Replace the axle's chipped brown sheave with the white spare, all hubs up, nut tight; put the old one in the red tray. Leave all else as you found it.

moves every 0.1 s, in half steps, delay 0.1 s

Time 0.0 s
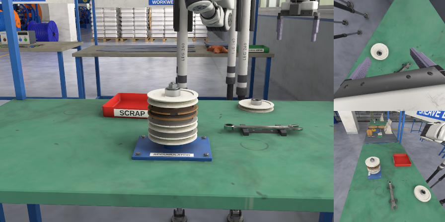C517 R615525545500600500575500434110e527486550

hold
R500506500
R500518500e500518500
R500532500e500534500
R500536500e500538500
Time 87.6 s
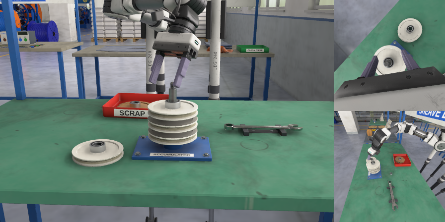C517 R496541448469586459420500560065e458494541

R404502481496494502500e462512531
R402524480495494504500e462522531
R404544481495494504500e463530529
R411558485495494504500e466534528
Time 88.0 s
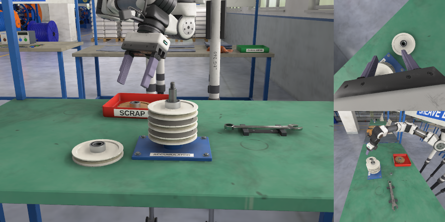C517 R476542443469584456418500557065e451495547

R420572489494494501500
R431578490494494501500
R443578493496496502500
R457570497496498502500
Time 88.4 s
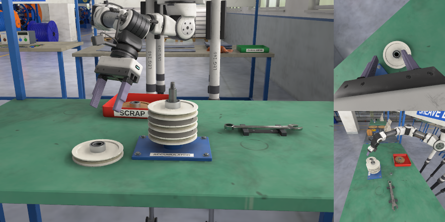C517 R460557441470582452416501554065e445504553

R473552498496498502500
R484534499e496512502
R494516499
hold
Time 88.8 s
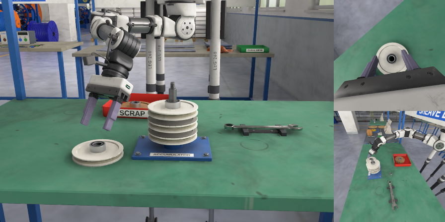C517 R454567440469581450415500553065e442510554

R502500501
hold
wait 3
R500508500
R500518500
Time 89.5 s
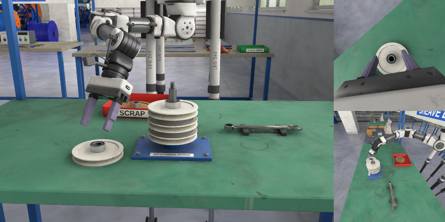C517 R454568440469581450415500553065e442510555

R500532500
R502542501
R502544501502498501500
R502538501
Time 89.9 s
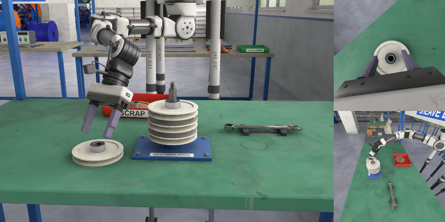C517 R454574441469581450415500553065e442514554

R500528500
R500516500
hold
hold
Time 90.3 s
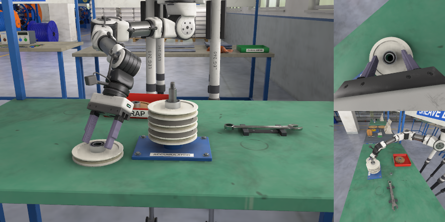C517 R454580441469581450415500552065e443517554

R500500500500500500460
R500500500500500500460
R500500500500500500460
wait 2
R500500500500500500460
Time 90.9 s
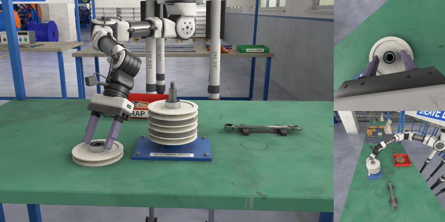C517 R455580441469581450415500552054e443517554

R500500500500500500460
hold
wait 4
R501490498
R502480497
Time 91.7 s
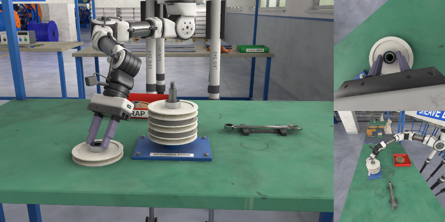C517 R455580441469581450415500552039e443517554

R512458488500502500500
R521438480500504500500e517466480
R538418469500506500500e530456467
R549410462497506501500e540452459
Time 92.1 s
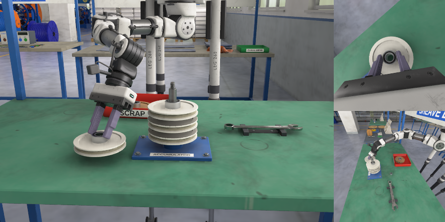C517 R458570438468581451416500554039e445513551

R563406459499508502500
R571408461500510500500
R580408469500512500500
R581412482499512502500
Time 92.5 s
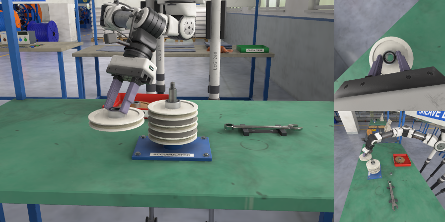C517 R470553430466581453419500558039e455504541

R586418501499512502500
R586426520498512499500e541454483
R582440546500510500500e523454497
R574458567500510500500e506460509
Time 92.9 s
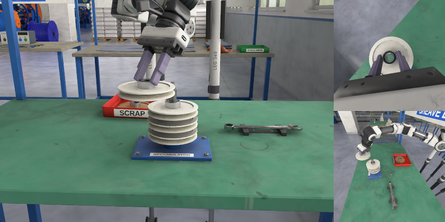C517 R490534431461581456425500566039e466495535

R561480577500508500500
R544496574500506500500
R524506557
R513508536501502498500
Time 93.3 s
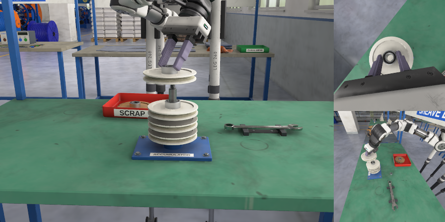C517 R502531446459581458428500570039e466489537

R506506518501502498500
hold
R499500502
hold
hold
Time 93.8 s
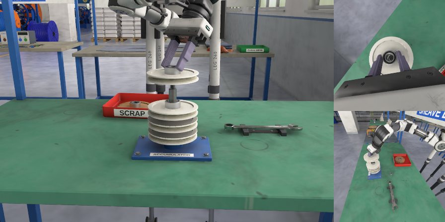C517 R503532450459581458429500570039e464489538

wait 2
R500502500
R500504500
R500508500
R502514501
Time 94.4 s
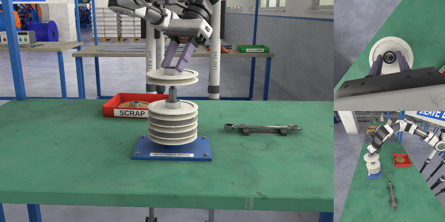C517 R503533449459581458429500570039e464490538

R501520503
R501522503e498504499
R500524500e498506499
R500526500e499508497
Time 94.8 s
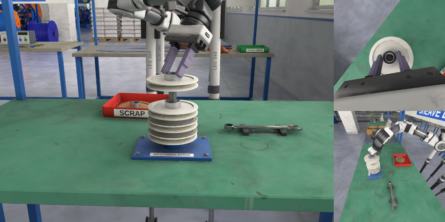C517 R503537450459581458429500570039e463491538

R502528501
R500528500
R500526500
R499522502
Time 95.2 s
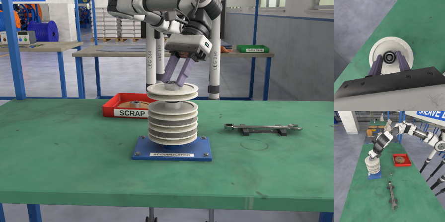C517 R503543450459581458429500570039e463493538

R501514503
R500508500500500500526
hold
hold
